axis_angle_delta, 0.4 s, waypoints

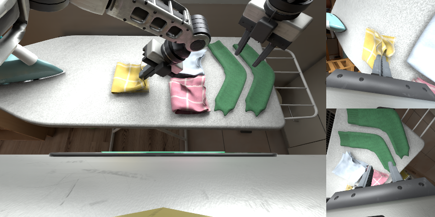R 389 -220 1012, 0 0 -100, -71 -70 0, 43. L 404 63 909, 0 66 -75, 0 -75 -66, 2. Base. Head 0 66. Camera 100 0 1323, 41 0 -91, 0 -100 0

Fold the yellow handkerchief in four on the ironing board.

left position: -0.1 -0.2 0.0; rotation: 0.64 -0.36 -0.68 0.1; gripper: 0.0
base: 0.0 0.0 0.0
